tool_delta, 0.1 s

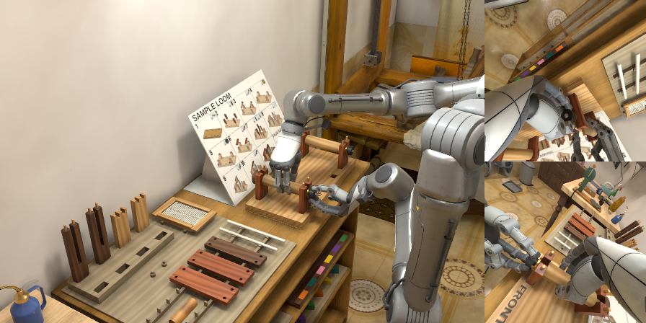R 112 832 1278, 5 100 7, -52 9 -85, 26, tips 15 26 134, 26 69 135, 6 69 135, -11 46 60. L 182 838 1239, -85 -1 53, -7 -99 -13, 21, tips 15 -32 134, 26 -68 135, 7 -69 135, -11 -44 63. Base. Camera 1678, -1 51 86, 100 2 0

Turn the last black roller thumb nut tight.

R500500500500500500485t495522494i499489497m499490496r500499500 L498501500501501552485t501480494i498511497m500509496r500500499 B500500500
